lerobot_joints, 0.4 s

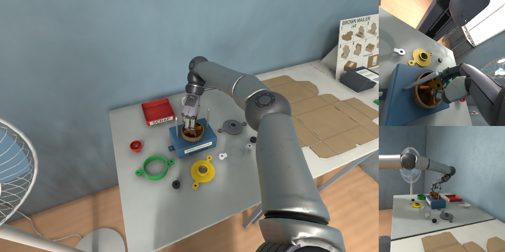R joints 102 33 59 47 -37 -103 -127, 527 -210 101, 0 1 -100, -74 67 1, 19, tips 13 23 104, 20 56 105, 5 54 105, -8 36 47. Torso joints 629. Base. Head -22 48. Camera 125 -32 580, 62 -26 -74, -38 -92 0
{"j1.pos": 101.9, "j2.pos": 32.6, "j3.pos": 59.4, "j4.pos": 47.5, "j5.pos": -36.6, "j6.pos": -102.9, "j7.pos": -127.3, "grip.pos": 24, "thumb_x.pos": 13.0, "thumb_y.pos": 23.2, "thumb_z.pos": 104.0, "index_x.pos": 19.8, "index_y.pos": 55.7, "index_z.pos": 104.8, "middle_x.pos": 5.3, "middle_y.pos": 54.5, "middle_z.pos": 104.8, "ring_x.pos": -8.4, "ring_y.pos": 35.9, "ring_z.pos": 47.0, "t1.pos": 628.6, "forward.pos": 0.0, "left.pos": 0.0, "turn_left.pos": 0.0, "pan.pos": -22.4, "tilt.pos": 47.7}

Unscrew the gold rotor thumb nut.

{"j1.pos": 104.3, "j2.pos": 41.5, "j3.pos": 60.9, "j4.pos": 58.7, "j5.pos": -35.2, "j6.pos": -90.0, "j7.pos": -108.1, "grip.pos": 26, "thumb_x.pos": 12.9, "thumb_y.pos": 21.3, "thumb_z.pos": 104.1, "index_x.pos": 19.9, "index_y.pos": 57.4, "index_z.pos": 104.7, "middle_x.pos": 5.4, "middle_y.pos": 56.0, "middle_z.pos": 104.6, "ring_x.pos": -8.4, "ring_y.pos": 36.0, "ring_z.pos": 46.9, "t1.pos": 628.4, "forward.pos": 0.0, "left.pos": 0.0, "turn_left.pos": 0.0, "pan.pos": -22.2, "tilt.pos": 47.7}
